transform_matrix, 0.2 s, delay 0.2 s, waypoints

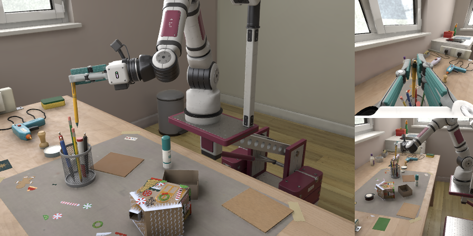R 889 101 326, 74 -67 -10, -67 -74 -5, 13. Camera 1240 943 546, -59 -71 -37, -76 65 -4
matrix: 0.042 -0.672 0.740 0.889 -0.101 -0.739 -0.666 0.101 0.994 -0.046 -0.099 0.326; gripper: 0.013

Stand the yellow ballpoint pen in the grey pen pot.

matrix: 0.042 -0.672 0.739 0.893 -0.101 -0.739 -0.666 0.099 0.994 -0.046 -0.099 0.290; gripper: 0.009
